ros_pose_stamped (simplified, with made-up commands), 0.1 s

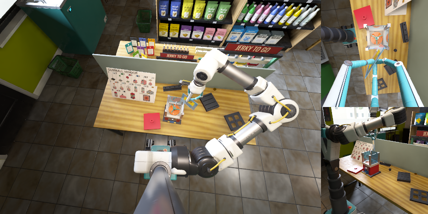R 388 -184 424, 0 -1 -100, 77 -64 1, 0, tips 0 -6 199, 4 4 199, -4 4 199. Base. Camera 58 -8 1126, 36 2 -93, 3 -100 -1
pose: {position: {x: 0.3878, y: -0.1836, z: 0.4244}, orientation: {x: 0.906, y: 0.423, z: 0.000, w: 0.004}}
gripper: {position: 0.0000}
thumb: {thumb_x: 0.0000, thumb_y: -0.0062, thumb_z: 0.1985}
index: {index_x: 0.0035, index_y: 0.0036, index_z: 0.1985}
middle: {middle_x: -0.0039, middle_y: 0.0036, middle_z: 0.1988}
base: {forward: 0.0000, left: 0.0000, turn_left: 0.000}

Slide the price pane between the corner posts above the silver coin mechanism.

pose: {position: {x: 0.3708, y: -0.1360, z: 0.4212}, orientation: {x: 0.831, y: 0.557, z: 0.001, w: 0.001}}
gripper: {position: 0.0423}
thumb: {thumb_x: 0.0000, thumb_y: 0.0211, thumb_z: 0.1865}
index: {index_x: -0.0264, index_y: -0.0157, index_z: 0.1806}
middle: {middle_x: 0.0280, middle_y: -0.0163, middle_z: 0.1798}
